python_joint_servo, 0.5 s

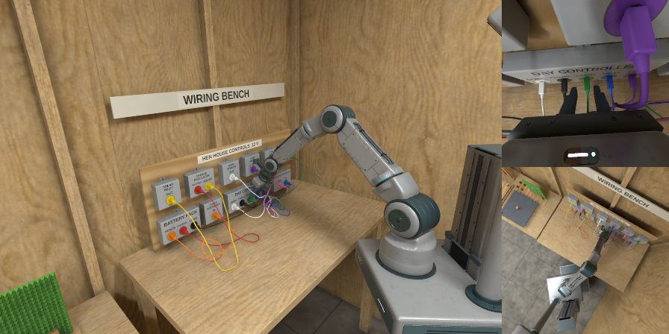R joints 55 44 14 90 -24 13 14, 556 -491 111, 44 -37 -82, -64 -77 0, 31. Torso joints 521. Base. Camera 450 763 658, 9 -95 -31, -100 -8 -5
arm.servo_j([0.963, 0.763, 0.246, 1.566, -0.417, 0.231, 0.238])
arm.gripper.move(0.031)
torso.move(0.521)
base.move(0.000, 0.000, 0.000)

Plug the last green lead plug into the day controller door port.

arm.servo_j([1.009, 0.612, 0.318, 1.605, -0.369, 0.352, 0.203])
